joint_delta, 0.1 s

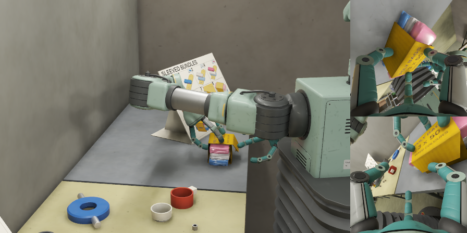R joints 50 17 -66 99 -88 48 -74, 398 178 72, -19 96 -21, 21 -17 -96, 93, tips 0 -55 147, 46 28 146, -47 27 147. L joints 96 59 -107 88 -71 87 -52, 472 269 72, -17 -61 -77, 75 -59 30, 74, tips 0 45 147, 39 -23 147, -39 -23 146. Torso joints 321. Base. Camera -1050 566 674, 94 -10 -32, -10 -99 -1

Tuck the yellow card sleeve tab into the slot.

R500499500497502502498503t500500500i503503500m500501500 L495503500506497484504485t500500500i500500500m511497499 B500500500
